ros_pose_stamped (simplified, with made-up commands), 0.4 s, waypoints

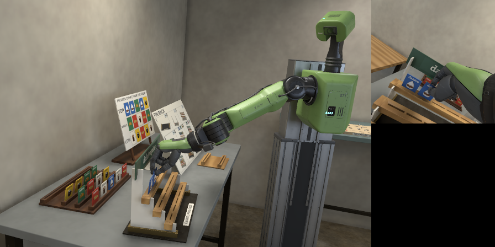R 414 -690 162, 1 -37 -93, -20 -91 36, 0, tips 21 48 121, 21 60 126, 5 34 76, -9 33 67. Base. Camera 1369 -675 552, -97 6 -23, 5 100 7
pose: {position: {x: 0.4145, y: -0.6899, z: 0.1622}, orientation: {x: 0.977, y: -0.097, z: 0.022, w: 0.188}}
gripper: {position: 0.0000}
thumb: {thumb_x: 0.0208, thumb_y: 0.0483, thumb_z: 0.1209}
index: {index_x: 0.0210, index_y: 0.0601, index_z: 0.1256}
middle: {middle_x: 0.0053, middle_y: 0.0343, middle_z: 0.0762}
ring: {ring_x: -0.0089, ring_y: 0.0327, ring_z: 0.0671}
base: {forward: 0.0000, left: 0.0000, turn_left: 0.000}

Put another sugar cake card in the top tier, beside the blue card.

pose: {position: {x: 0.4145, y: -0.6902, z: 0.1619}, orientation: {x: 0.977, y: -0.097, z: 0.022, w: 0.188}}
thumb: {thumb_x: 0.0228, thumb_y: 0.0393, thumb_z: 0.1249}
index: {index_x: 0.0210, index_y: 0.0681, index_z: 0.1256}
middle: {middle_x: 0.0053, middle_y: 0.0339, middle_z: 0.0769}
ring: {ring_x: -0.0096, ring_y: 0.0320, ring_z: 0.0675}
